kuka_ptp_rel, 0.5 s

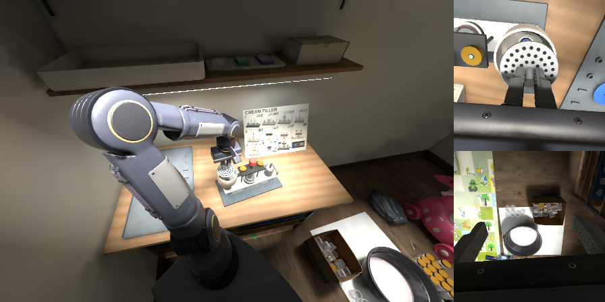R joints -20 -8 -25 102 -24 85 26, 326 -345 342, 0 0 -100, 47 88 0, 110. L joints 46 -1 31 120 -23 58 60, 317 329 216, -1 1 -100, -89 46 1, 12. Torso joints 555. Base. Head 43 47. Camera 30 54 749, 50 46 -73, 68 -73 0

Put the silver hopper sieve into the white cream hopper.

L: PTP_REL {A1 -0.61, A2 1.05, A3 0.56, A4 0.62, A5 -1.02, A6 -0.88, A7 2.12}
L: GRIP(8.0)
